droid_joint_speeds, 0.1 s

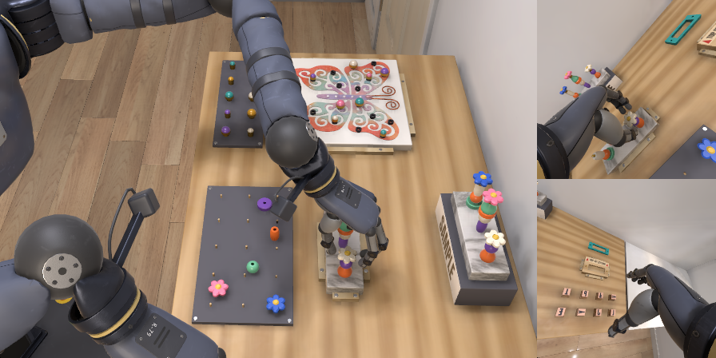R joints 95 45 -75 103 -113 87 -125, 587 -185 244, 0 0 -100, 100 0 0, 96, tips 15 -12 123, 21 106 124, 4 106 125, -13 107 122, -28 104 102. L joints 95 38 -107 91 58 -61 73, 648 183 68, 0 0 -100, -99 -12 0, 36, tips 16 -21 124, 24 -73 125, 6 -72 126, -10 -40 63, -21 -39 57. Torso joints 626. Camera 782 -426 890, -28 62 -73, 91 41 0

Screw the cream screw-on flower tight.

[0.00, 0.00, 0.00, 0.00, 0.00, 0.00, 0.00, 0.00, 0.000, 0.000, 0.000, 0.000, 0.000, 0.000, 0.000, 0.000, 0.000, 0.000, 0.000, 0.000, 0.000, 0.000, 0.000, -0.14, -0.61, 0.19, -0.52, 0.09, -1.40, 1.65, 0.62, 0.000, 0.000, 0.000, 0.000, 0.000, 0.000, 0.000, 0.000, 0.000, 0.000, 0.000, 0.000, 0.000, 0.000, 0.000, 0.000]
